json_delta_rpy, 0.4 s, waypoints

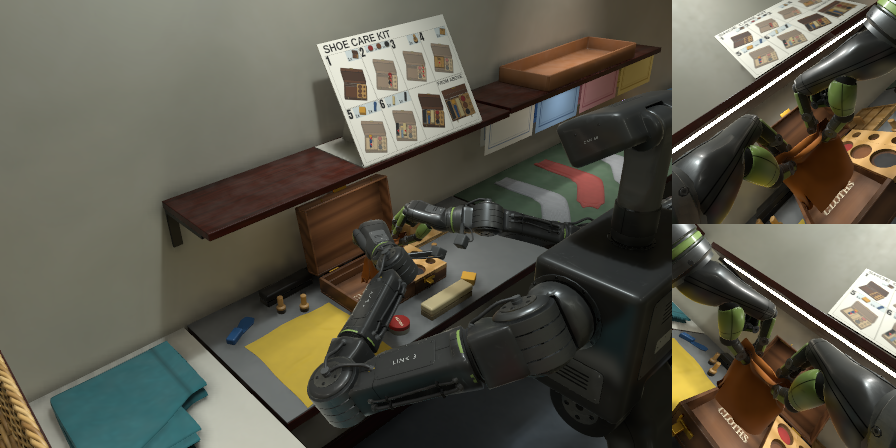R 566 -21 185, 60 30 -74, 67 32 67, 0, tips 19 34 124, 24 48 125, 6 44 124, -10 43 56, -22 42 51. L 569 49 185, 60 -29 -74, -68 31 -67, 0, tips 18 -34 124, 25 -49 125, 6 -45 125, -10 -44 56, -22 -42 51. Base. Camera -329 849 913, 69 -54 -48, -64 -77 -6

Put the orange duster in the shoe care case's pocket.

{"right": {"position": {"x": 45.5, "y": -3.5, "z": -0.9}, "rotation": {"roll": 0.0, "pitch": -0.2, "yaw": 0.0}, "thumb": {"thumb_x": -1.0, "thumb_y": 18.3, "thumb_z": -7.1}, "index": {"index_x": -3.9, "index_y": -11.0, "index_z": -5.0}, "middle": {"middle_x": -1.1, "middle_y": -6.0, "middle_z": -4.1}, "ring": {"ring_x": -0.1, "ring_y": 0.2, "ring_z": -0.3}, "little": {"little_x": 0.3, "little_y": 0.0, "little_z": 0.0}}, "left": {"position": {"x": 45.7, "y": -3.0, "z": -2.8}, "rotation": {"roll": -0.1, "pitch": -0.1, "yaw": 0.0}, "thumb": {"thumb_x": -0.4, "thumb_y": -18.2, "thumb_z": -6.3}, "index": {"index_x": -5.0, "index_y": 10.9, "index_z": -5.0}, "middle": {"middle_x": -1.5, "middle_y": 7.1, "middle_z": -4.6}, "ring": {"ring_x": -0.4, "ring_y": 0.7, "ring_z": 0.5}, "little": {"little_x": -0.2, "little_y": 0.9, "little_z": 0.9}}, "base": {"forward": 0.0, "left": -0.2, "turn_left": 0.0}}
